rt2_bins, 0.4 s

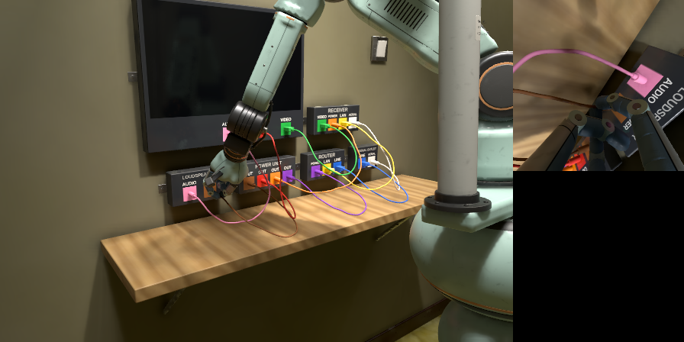R 502 304 888, 58 0 -81, 81 -1 58, 14, tips 0 28 102, 8 -1 141, -8 0 142. Base. Camera -368 763 1171, 81 -54 -22, -56 -83 -1

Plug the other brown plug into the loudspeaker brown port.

0 132 124 127 128 128 128 228 128 128 128 128 128 128 128 128 128 128 128 128
